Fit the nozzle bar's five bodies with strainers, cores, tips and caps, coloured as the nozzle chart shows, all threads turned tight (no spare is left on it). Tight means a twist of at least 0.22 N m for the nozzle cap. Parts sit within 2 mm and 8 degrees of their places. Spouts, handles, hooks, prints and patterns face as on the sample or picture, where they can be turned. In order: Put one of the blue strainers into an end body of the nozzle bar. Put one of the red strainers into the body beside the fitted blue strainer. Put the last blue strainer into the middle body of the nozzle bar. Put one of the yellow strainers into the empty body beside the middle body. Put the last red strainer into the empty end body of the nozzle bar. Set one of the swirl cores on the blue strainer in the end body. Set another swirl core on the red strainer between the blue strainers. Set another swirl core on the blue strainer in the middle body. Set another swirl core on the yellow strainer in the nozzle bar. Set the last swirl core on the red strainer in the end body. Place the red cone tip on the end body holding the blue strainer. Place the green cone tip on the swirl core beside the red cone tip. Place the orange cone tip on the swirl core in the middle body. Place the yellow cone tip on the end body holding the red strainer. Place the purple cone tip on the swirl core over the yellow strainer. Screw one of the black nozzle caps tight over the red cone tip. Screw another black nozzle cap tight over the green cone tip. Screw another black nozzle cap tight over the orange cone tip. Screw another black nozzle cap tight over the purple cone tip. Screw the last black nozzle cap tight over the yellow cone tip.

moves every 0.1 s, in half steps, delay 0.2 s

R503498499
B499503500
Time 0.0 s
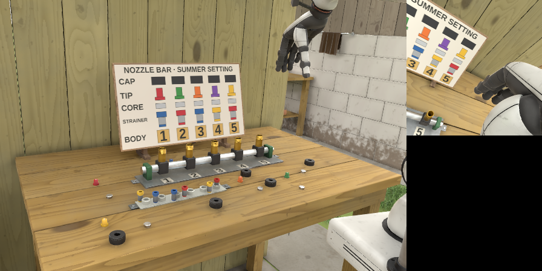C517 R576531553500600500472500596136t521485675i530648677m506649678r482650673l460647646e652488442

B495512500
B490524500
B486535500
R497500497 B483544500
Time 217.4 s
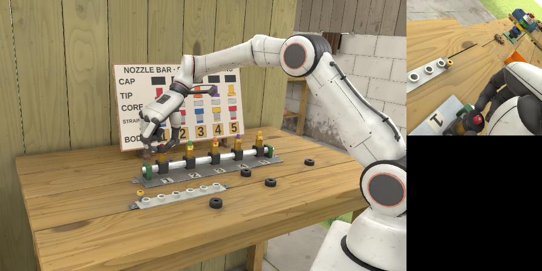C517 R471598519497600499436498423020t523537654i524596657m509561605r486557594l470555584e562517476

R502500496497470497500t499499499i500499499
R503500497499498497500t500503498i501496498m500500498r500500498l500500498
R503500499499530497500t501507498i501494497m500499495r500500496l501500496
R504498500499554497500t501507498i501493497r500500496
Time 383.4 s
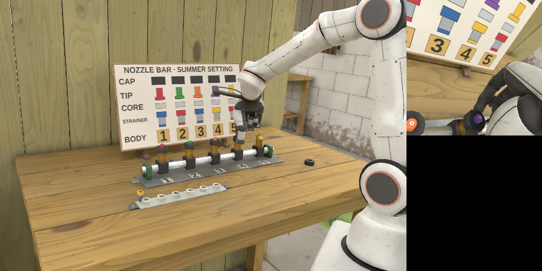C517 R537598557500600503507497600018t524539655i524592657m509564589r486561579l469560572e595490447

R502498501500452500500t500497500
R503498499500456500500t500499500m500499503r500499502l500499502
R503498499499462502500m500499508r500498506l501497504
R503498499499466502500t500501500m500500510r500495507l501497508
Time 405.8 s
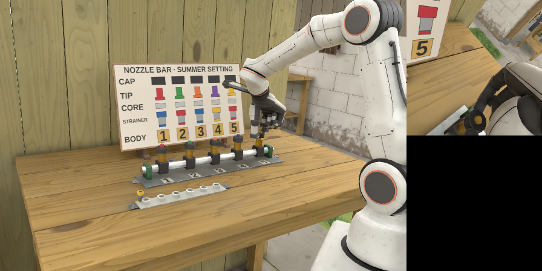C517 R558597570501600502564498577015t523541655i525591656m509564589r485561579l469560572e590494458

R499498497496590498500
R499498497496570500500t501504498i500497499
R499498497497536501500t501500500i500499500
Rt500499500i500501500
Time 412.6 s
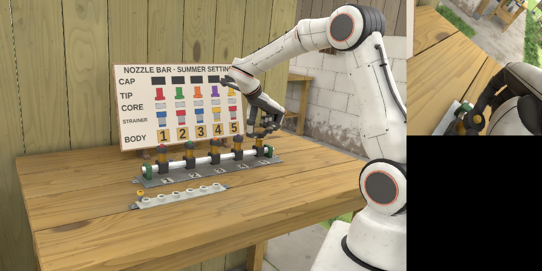C517 R558598569501600502590498544016t523541655i525590656m509564589r486561579l469559572e582501469

R497498501498540499500t500501500i500499500
R499496502t500499500i500501500
R499496502498502499500t500497500
R500498500t500497500i500501499
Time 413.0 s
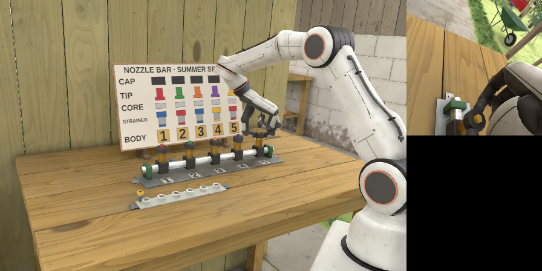C517 R558598569503600500600497503016t522541654i524592657m509564589r486561579l469559572e577509478

R501498498500500500500t500496500i500501499
Ri500502499
R501498498i500502500
R503498499500482500500
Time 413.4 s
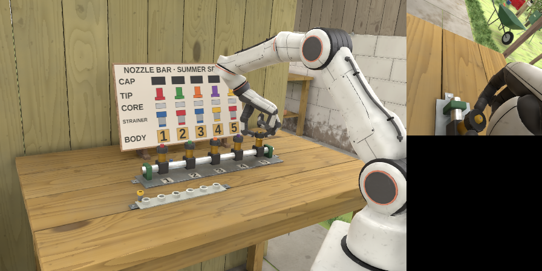C517 R558597570503600499600497502020t522538654i524594656m509564589r486561579l469559572e577510479

R503498499500448500500m500499505r500498503l501498503
R503496497502420501500t501501500m500499508r500498505l500498505
R503496497502410501500m500499508r500496507l501497508
R503496499502410501500m500500509r500498508l501498507
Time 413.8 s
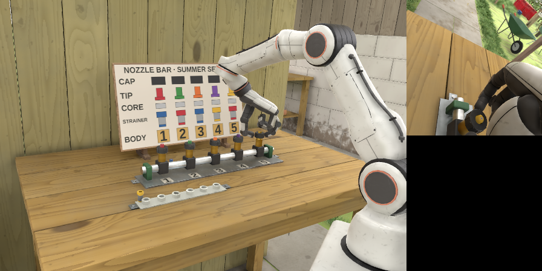C517 R558598570503600499598497520023t522536654i524596656m509564590r486560580l469559573e579506474

R502496501502410501500m500499508r500500506l501500504
R503496499502412501500t501500500r500500506l501500502
R503496499504416502500r500500503l500500503
R503496499503424503500m500500501r500500503
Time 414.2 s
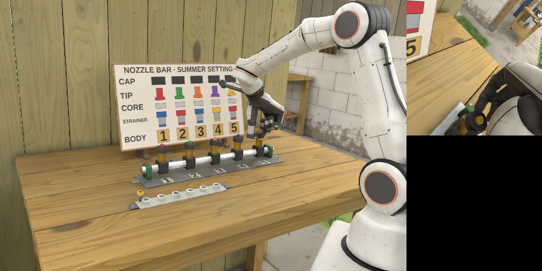C517 R558598570503600501563498578021t523537654i524596656m509562602r486557589l469556581e590495459

R503496499501432503500m500500501r500500502l500500502
R503496499501444503500l501500501
R503496499501454503500
R504496500501460503500
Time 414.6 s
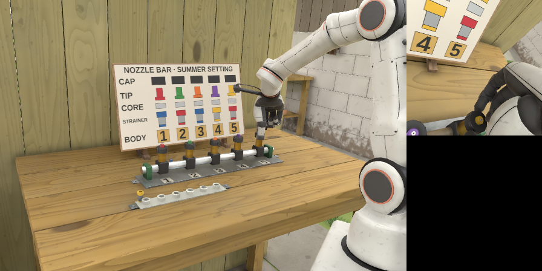C517 R558598570502600502504498600021t524537654i524596656m509562605r486557593l469556584e599490450

R504498500501466503500
R502498501501468503500
R500498500501468503500
R500498500499466502500
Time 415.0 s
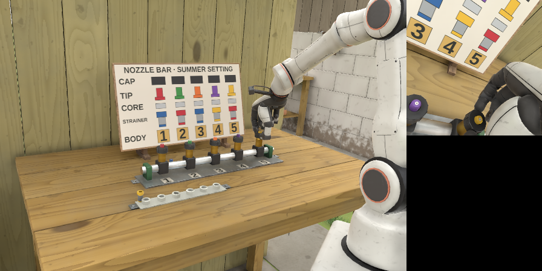C517 R558597571500600502476498597021t524537654i524596656m509562605r486557594l470556584e602490449

R501498498499466502500
R503500499499466502500
R500498500499464502500
R499498502499460502500
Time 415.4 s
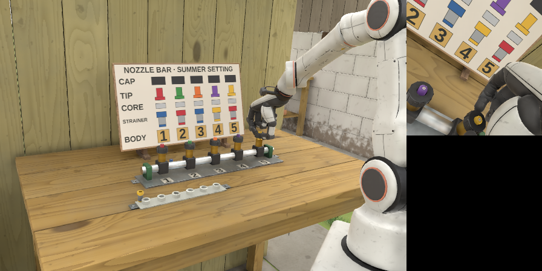C517 R558597571500600502452498588021t524537654i524596656m509562605r486557594l470556584e603491452

R500498500499454502500
R500498500501446503500
R500498500499440502500
R498500499497432501500
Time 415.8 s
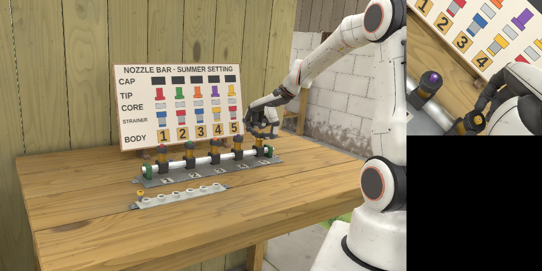C517 R558597571500600502430498571021t524537654i524596656m509562605r486557594l470556584e603492456

R498500499497422501500
R500500500497414503500
R500500500497412503500
R498500499497412501500t500505500i500495500
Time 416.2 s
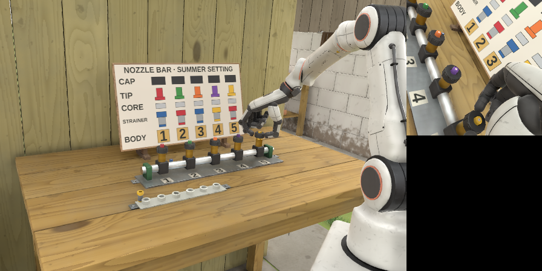C517 R557597571499600502402498519021t524537654i524596656m509562605r486557594l470556584e603500474

R499500497496412498500
R499500497496424498500i500495500
R497500497496456498500t500499500i500499500
R499500497496496498500t500501499i501496498m500500499r500500498l500500499
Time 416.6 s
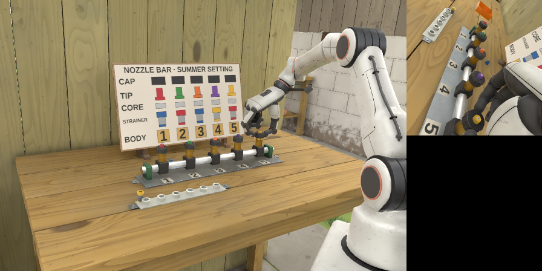C517 R557597571497600501408498461017t524539655i524593657m509562605r486557594l470556584e601510488

R502500496496540498500t500504498i501494497m500499495r500500496l500500496
R503498497498572499500t500504498i501496498r500500496l501500496
R505496498500586500500m500500495r500500496l501501496
R504496495502590501500t501505499i500496499m500500495r500500496l501501496
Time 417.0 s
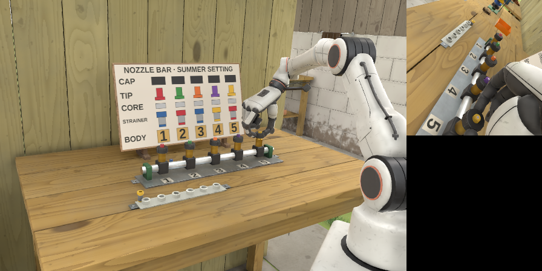C517 R557598571498600499411498455016t524540654i525591656m509561604r486557592l470556583e600513491

R504496495504592502500r500500496
R502496494504592502500t502507498i501495498m500500496r500501496l500501497
R502496494504586502500m500500496r500501496l500501497
R501496494504574500500t502509498i501493498m500500496r499501496l500501497
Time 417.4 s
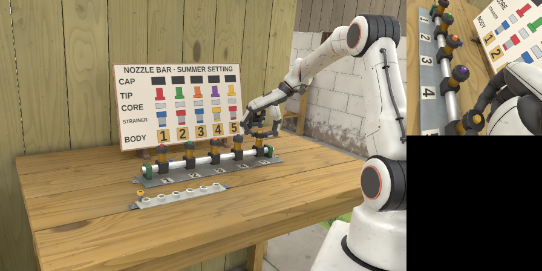C517 R558598571498600499404498528015t523540654i525591656m509561597r486557586l470557578e604497469

R501496494504564500500m500500496r499501496l500501497
R499496493503554497500m500501497l500501497
R498498495503546497500r500502498l500501498
R498498495503542499500t503508497i501492497m500502498
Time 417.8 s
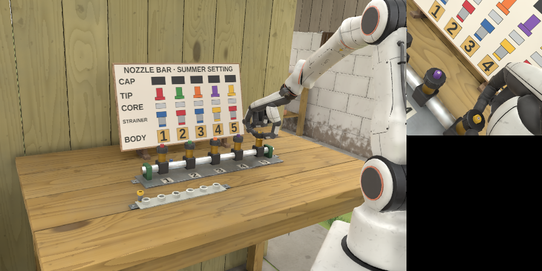C517 R559598571498600501433498574014t523541654i525591656m509561592r486558581l469558574e603492456

R498498495503536499500
R497498497501534498500m500502499r499502499
R497498497501534498500
R497498497501532498500
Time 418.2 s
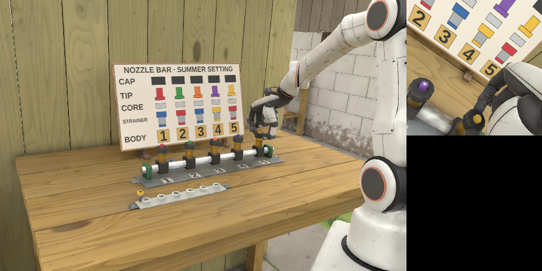C517 R559598571498600502457497590015t523541654i525591656m509563589r486560580l469559572e602490451

R497498497501532498500
R497498497502534496500
R496498498502536496500
R494498498501540498500
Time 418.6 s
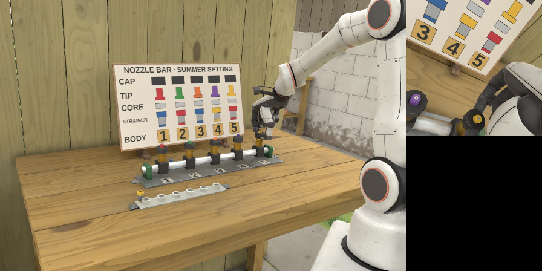C517 R559598571498600502478498597016t523540654i525590656m509564589r485561580l469559572e602490449

R494498498501548498500
R496498498501558498500
R496496498501568498500
R494496498501578498500
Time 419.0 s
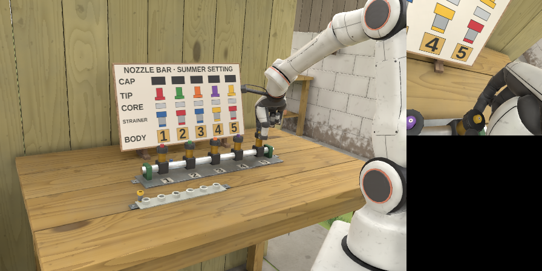C517 R559598570499600502514498599016t523541654i525591656m509564589r485561580l469559572e598491450

R494498499500586496500
R494498499500588496500
R494498499499590497500
R494498499496590498500
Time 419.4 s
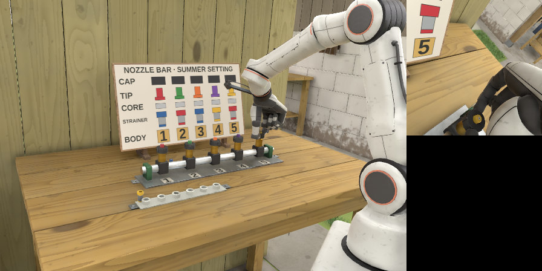C517 R559598570501600502568498573016t523540654i525590656m509564589r485561580l469559572e588496461

R495498502496590498500
R495498502498578499500t502505498i501495498
R497498501498544499500t500501500i500499500
Rt500499500i500500499
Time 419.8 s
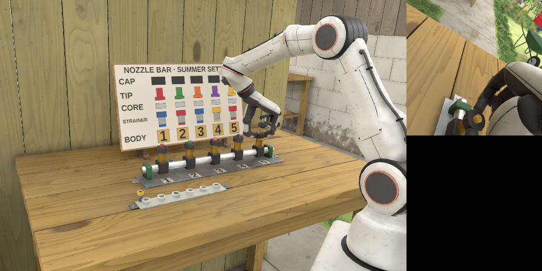C517 R558598569502600501597498522016t523541654i524591657m509564589r485561580l469559572e580505473

R499498502498502499500t500498500i500501500
R500498500t500497500
Rt500497500i500501500
Rt500497500i500502499
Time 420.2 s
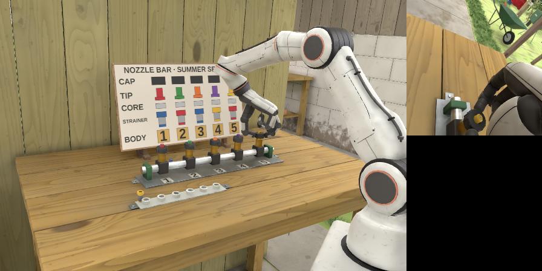C517 R558598570502600500600498503018t523540654i524594657m509564589r485561580l469559572e577510478

hold
R501498498500498500500
R503498499500470500500i500501500m500499505r501498503l500498503
R504498500500434500500t501500500m500498510r501496505l500499505
